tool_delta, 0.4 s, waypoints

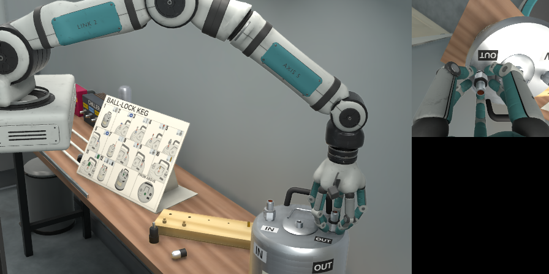R 287 602 1054, -1 100 0, -27 0 96, 34, tips 0 -25 147, 24 -8 147, 15 20 147, -14 20 147, -24 -8 147. Base. Camera 859, 1 36 93, 100 -2 0

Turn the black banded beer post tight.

R501500499500500439490t500505500i495502500m497496500r503495500l505501500
